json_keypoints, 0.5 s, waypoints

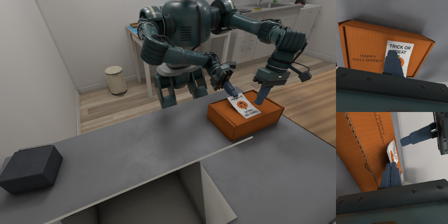R 489 -37 106, 92 0 -38, 38 0 92, 0. L 579 -3 120, 0 -21 -98, -1 -98 21, 0. Base. Camera 903 -503 489, -72 30 -63, 42 91 -5
{"right": {"points": [378.1, -37.6, 152.1, 485.2, -37.0, 97.1, 492.8, -37.0, 115.6]}, "left": {"points": [579.3, 21.9, 237.1, 579.0, -13.1, 121.9, 579.2, 6.5, 117.7]}, "base": [0.0, 0.0, 0.000]}

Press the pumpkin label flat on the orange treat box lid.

{"right": {"points": [378.2, -38.0, 152.1, 485.3, -37.4, 97.1, 493.0, -37.4, 115.7]}, "left": {"points": [580.0, -6.0, 206.4, 580.4, -41.2, 91.2, 580.7, -21.5, 86.9]}, "base": [0.1, 0.1, 0.000]}
